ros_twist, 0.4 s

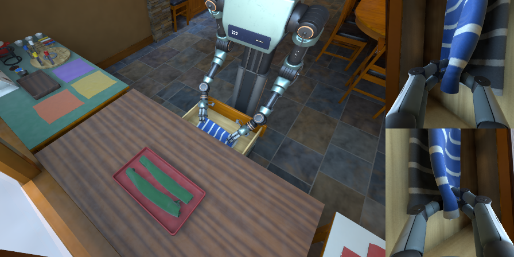R 296 -115 699, 61 45 -64, 72 0 69, 0, tips 0 -6 143, 12 8 146, -12 8 145. L 323 114 695, 62 -43 -65, -72 0 -69, 0, tips 0 6 143, 12 -8 145, -12 -7 145. Base. Camera 1030 368 1724, -49 -38 -78, -62 79 0

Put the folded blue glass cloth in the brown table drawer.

right_twist: {linear: {x: -0.008, y: 0.000, z: -0.006}, angular: {x: 0.00, y: -0.02, z: 0.00}}
right_gripper: {position: 0.000}
right_thumb: {thumb_x: 0.000, thumb_y: 0.000, thumb_z: 0.000}
right_index: {index_x: 0.000, index_y: 0.000, index_z: 0.000}
right_middle: {middle_x: 0.000, middle_y: 0.000, middle_z: 0.000}
left_twist: {linear: {x: -0.005, y: 0.000, z: -0.003}, angular: {x: 0.00, y: 0.00, z: 0.00}}
left_gripper: {position: 0.000}
left_thumb: {thumb_x: 0.000, thumb_y: 0.000, thumb_z: 0.000}
left_index: {index_x: 0.000, index_y: 0.000, index_z: 0.000}
left_middle: {middle_x: 0.000, middle_y: 0.000, middle_z: 0.000}
cmd_vel: {linear: {x: 0.000, y: 0.000}, angular: {z: 0.000}}
